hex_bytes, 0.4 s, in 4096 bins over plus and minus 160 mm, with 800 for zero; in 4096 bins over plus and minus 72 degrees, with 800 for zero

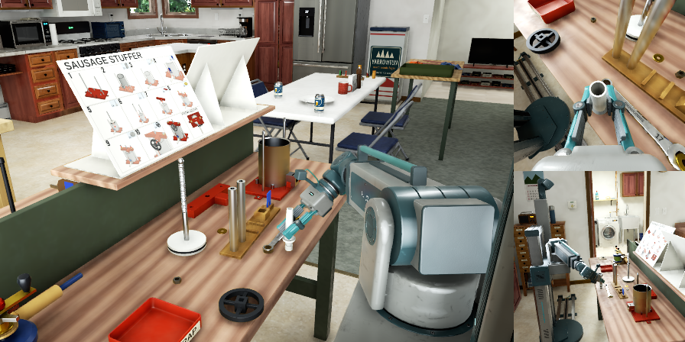R 74 541 955, -72 62 -32, -41 0 91, 20. Base. Camera 603, 0 37 93, 100 0 0

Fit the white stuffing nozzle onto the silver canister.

8588007C1800800800E3D800800800
